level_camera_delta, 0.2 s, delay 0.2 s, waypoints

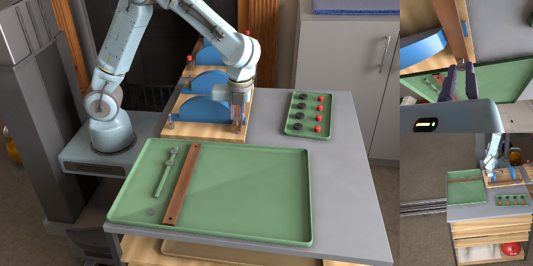R 77 577 890, -1 100 1, 98 1 -20, 17. Base. Camera 654, -4 58 82, 100 6 0

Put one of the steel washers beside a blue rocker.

R500500500499500500483 B500500500
